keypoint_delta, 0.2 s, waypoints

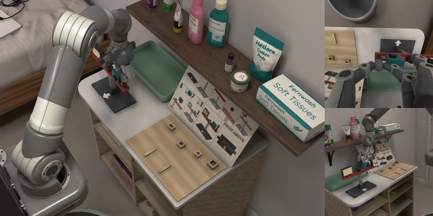R -165 1140 1159, 0 100 4, -57 -3 82, 19, tips 0 -22 174, 30 96 176, 0 20 177, -30 99 175. Camera 1371, 0 76 65, 100 0 0

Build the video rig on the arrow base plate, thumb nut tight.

R500497500497500504502500497t500500500i500500500m500500500r500500500
